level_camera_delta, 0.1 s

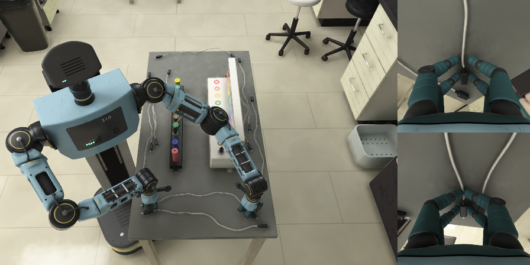R -208 1292 541, -4 100 -1, 21 0 -98, 0, tips 19 -8 129, 19 8 129, -19 12 131, -19 -13 131. L 216 1290 509, 2 100 -3, 77 1 64, 14, tips 19 15 131, 19 -16 131, -19 -14 131, -19 16 131. Base. Camera 1306, 0 82 58, 100 0 0

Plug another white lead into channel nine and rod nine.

R499502500500500500500t500518490i500472481m500466478r500535479 L500501500500500500494t500498500i500503500m500501500r500500500 B500500500
